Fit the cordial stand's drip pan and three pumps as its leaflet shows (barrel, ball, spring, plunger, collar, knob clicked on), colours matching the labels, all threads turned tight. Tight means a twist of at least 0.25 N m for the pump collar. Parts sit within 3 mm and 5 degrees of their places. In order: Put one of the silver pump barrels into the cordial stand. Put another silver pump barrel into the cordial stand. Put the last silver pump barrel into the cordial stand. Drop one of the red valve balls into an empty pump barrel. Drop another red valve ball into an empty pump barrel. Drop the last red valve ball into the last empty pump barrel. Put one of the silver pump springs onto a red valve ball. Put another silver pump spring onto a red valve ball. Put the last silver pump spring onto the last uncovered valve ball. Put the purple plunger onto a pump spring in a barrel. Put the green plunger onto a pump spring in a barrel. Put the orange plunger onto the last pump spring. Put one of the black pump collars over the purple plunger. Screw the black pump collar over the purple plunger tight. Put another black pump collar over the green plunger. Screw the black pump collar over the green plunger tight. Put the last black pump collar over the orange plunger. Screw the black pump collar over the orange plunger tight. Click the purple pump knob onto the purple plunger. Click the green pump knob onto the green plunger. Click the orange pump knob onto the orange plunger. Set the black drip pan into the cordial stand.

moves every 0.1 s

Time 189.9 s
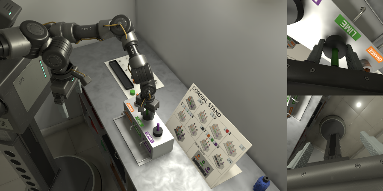C546 R438668401500600500479500402110e383588361 L505759461500600500424500564048e477658508

L500500500500560500500e501503500
L500500500500560500500
L500500500500559500500e499497498
L500500500500560500500e499497498
L500500500500560500500e500501501
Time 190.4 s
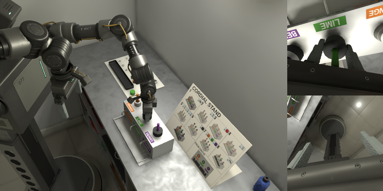C546 R438668401500600500479500402110e383588361 L505759461500600500510500599048e477658508

L500500500500561500500e500500500
L500500500500560500500e500500500
L500500500500560500500e500500500
L500500500500560500500e500500500
L500500500500560500500e500501501
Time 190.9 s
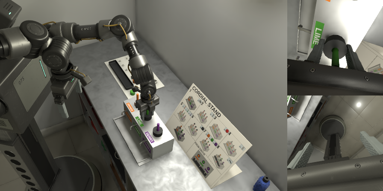C546 R438668401500600500478500402110e383588361 L505759461500600500589500546048e477658507

L500500500500560500500e500500500
L500500500500560500500e500500501
L500500500500560500500e500500501
L500500500500557500500e500500501
L500500500500538500500
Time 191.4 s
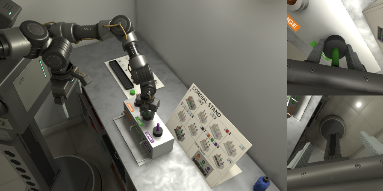C546 R438668401500600500479500402110e383588361 L505759461500600500588500453048e477658507

L500500500500518500500
hold
hold
hold
L500500500500499500510
hold
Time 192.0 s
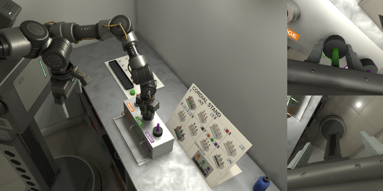C546 R438668401500600500479500402110e383588361 L505759461500600500580500440048e477658507

hold
hold
hold
hold
L500500500500479500500
L500500500500457500500
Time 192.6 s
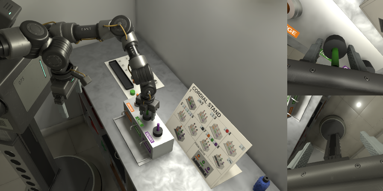C546 R438668401500600500479500402110e383588361 L505759461500600500588500453058e477659507

L500500500500442500500
L500500500500440499500
L500500501500440500500
L500500501500440500500
L500500500500440500500
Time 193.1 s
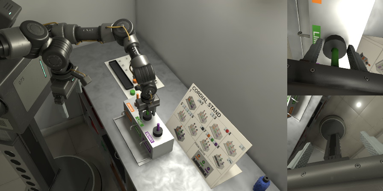C546 R438668402500600500479500402110e383588361 L505759461500600500588500547058e478665511

L499500500500441500500e501506503
L500500500500440500500e500501500
L500499500500440500500e500497500
L499500500500440500500
L500499500500440500500e500499500
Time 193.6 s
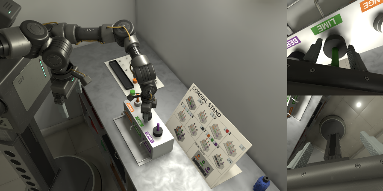C546 R438668401500600500478500402110e383588361 L505759461500600500510500600058e478667512

L500501500500440500500
L500500500501441500500e499495496
L499500500500441500500
L500499500500441500500e499495498
L500499500500440500500
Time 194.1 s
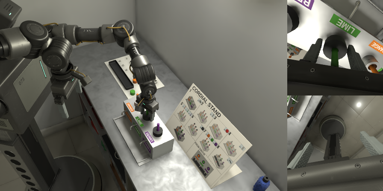C546 R438668401500600500479500402110e383589361 L505759461500600500423500564058e478667512

L500499500500440500500e500498499
L500500500500440500500e501502501
L500500500500440500500e500498499
L500501500500440500500e500501500
L499500500500440500500e500501501
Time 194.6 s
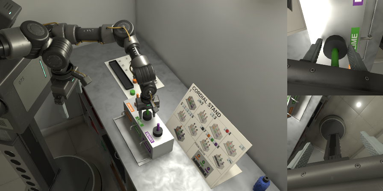C546 R438668401500600500479500402110e383588361 L505759461500600500404500471058e478667511

L500499500500440500500e500498501
L500500500500444500500e500498500
L500500500500462500500
hold
L500500500500496500500
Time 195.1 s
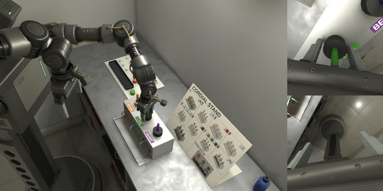C546 R438668401500600500479500402110e383588361 L505759461500600500440500420058e478667511

L500500500500500500477
hold
hold
hold
hold
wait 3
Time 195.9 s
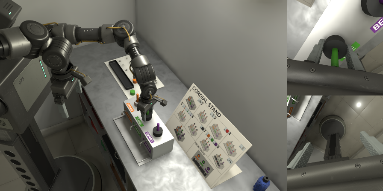C546 R438668401500600500479500402110e383588361 L505759461500600500440500420048e478667511

L500500500500522500500
L500500500500544500500
L500500500500558500500e498485495
L500500500500559500500
L500500500500559500500
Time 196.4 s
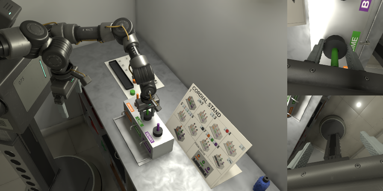C546 R438668402500600500479500402110e383588361 L505759461500600500404500473048e478663510

L500500500500559500500
L500500501500560500500
L500500501500560500500
L500500501500560500500e499495497
L500500501501560500500e500500498
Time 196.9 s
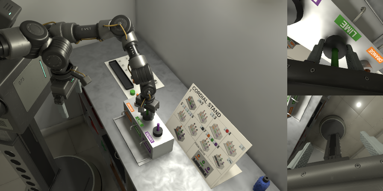C546 R438668401500600500478500402110e383588361 L505759461500600500424500565048e477658508

L500500500500559500500e501504500
L500500500500559500500
L500500500500559500500e500500498
L501500500500560500500e500501500
L501500500500560500500
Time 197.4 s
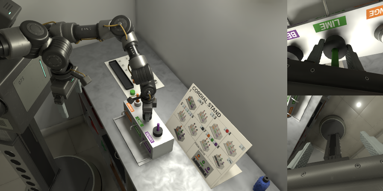C546 R438668401500600500479500402110e383588361 L505759461500600500511500599048e477659508

L501500500500560500500e500501500
L501500500500560499500
L501500500500560500500e500501501
L500500500500560500500e500500500
L500500500500560500500e500500501
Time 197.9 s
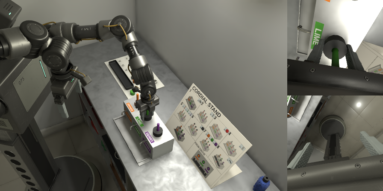C546 R438668401500600500479500402110e383588361 L505759462500600500589500546048e477659508

L500500500500560500500e500500501
L500500500500560500500e500500500
L500500500500559500500e500500501
L500500500500557500500
L500500500500538500500
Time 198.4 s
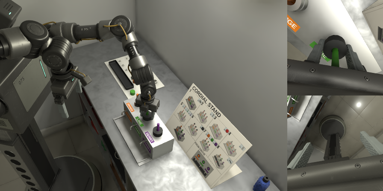C546 R438668402500600500478500402110e383588361 L505760462500600500588500453048e477658507

L500500500500518500500
hold
hold
hold
L500500500500500500510
hold
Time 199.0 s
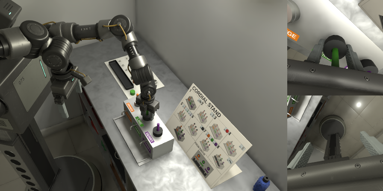C546 R438668401500600500479500402110e383588361 L505760462500600500580500440048e477658506

hold
hold
hold
hold
L500500500500478500500
L500500500500456500500
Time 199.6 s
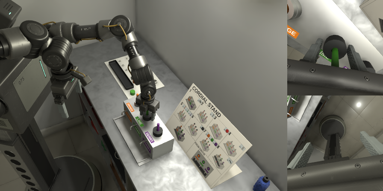C546 R438668401500600500479500402110e383588361 L505760461500600500588500453058e477658507

L500500500500442500500
L500500500500440500500
L500500500500441500500
L499500500500440500500
L499500500500440500500
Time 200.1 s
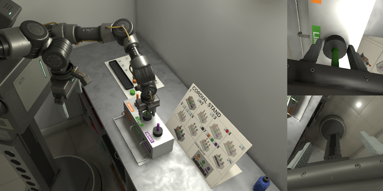C546 R438668402500600500479500402110e383588361 L505760461500600500588500547058e478665510

L500500500500440499500
L500500500500440500500e500503500
L500500500500440500500
L500499500500440500500e500499499
L499500500500440500500e500501499
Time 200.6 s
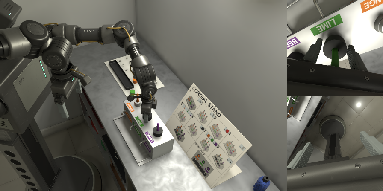C546 R438668401500600500478500402110e383588361 L505759461500600500510500600058e478668512

L500500500500441500500e500499499
L499501500500441500500e500500499
L500499500500440500500e500499500
L500500500500440500500e500499500
L500500500500440500500e500501500
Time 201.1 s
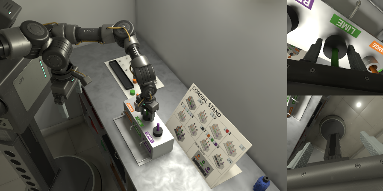C546 R438668401500600500479500402110e383588361 L505760461500600500422500563058e478668511

L500499500500441500500e500500500
L500500500500441500500e500500500
L500500500500441500500e500499500
L500500500500440500500e500499500
L500499500500440500500e500498500
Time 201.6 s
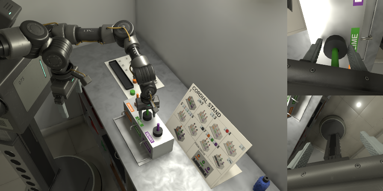C546 R438668401500600500479500402110e383588361 L505760461500600500404500472058e478668511

L499500500500440500500e500500500
L500500500500443500500e500498500
L500500500500462500500
hold
L499500500500496500500
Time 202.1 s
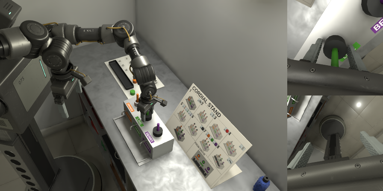C546 R438668401500600500478500402110e383588361 L505760461500600500440501420058e478667511

L499500500500500500477
hold
hold
hold
hold
hold
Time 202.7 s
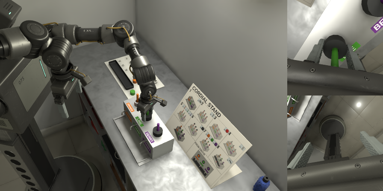C546 R438668401500600500479500402110e383588361 L505760461500600500440500420048e478667511

L500500500
hold
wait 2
L500500500500523500500e499492497
L500500500500546501500
L500500500500561501500
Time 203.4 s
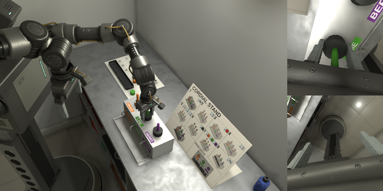C546 R438668402500600500479500402110e383588361 L505760461500600500415500447048e478665510

L500500500500562500500
L500500500500563500500e498486494
L500500500500563501500
L500500500500563501500e498490495
L500500500500563501500e499496498
